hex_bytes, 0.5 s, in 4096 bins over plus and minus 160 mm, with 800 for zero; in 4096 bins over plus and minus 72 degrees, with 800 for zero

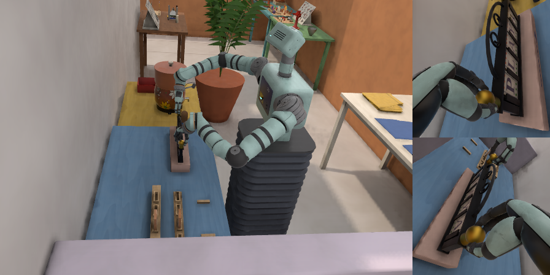R -75 940 1673, 0 100 2, -15 2 -99, 22, tips 11 22 104, 18 58 105, 3 55 105. L -38 942 1355, 0 100 -2, 73 -1 -69, 22, tips 15 -22 105, 18 -56 105, 2 -56 105. Base. Camera 1113, 5 55 83, 100 -9 0

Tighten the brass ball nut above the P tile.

80F7F580F80F811DAAE91800800800800800800800800800801803802803802D71FB97DE8007FF8008008007FA80F7FA800800800
